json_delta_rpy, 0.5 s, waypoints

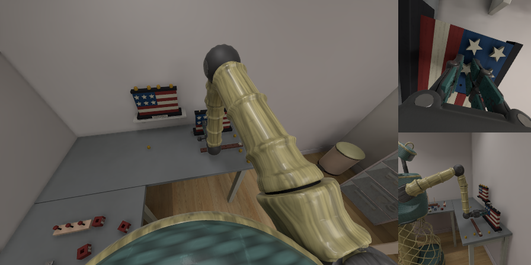R 841 -212 109, 100 -3 0, 0 -1 100, 16. Base. Head -12 44. Camera 129 -17 726, 71 -15 -69, -20 -98 0

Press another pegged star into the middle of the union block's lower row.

{"arm": {"position": {"x": -3.1, "y": -0.8, "z": -0.3}, "rotation": {"roll": 0.0, "pitch": 0.0, "yaw": -0.2}, "grip": 0.00}, "base": {"forward": 0.1, "left": 0.0, "turn_left": 0.0}}
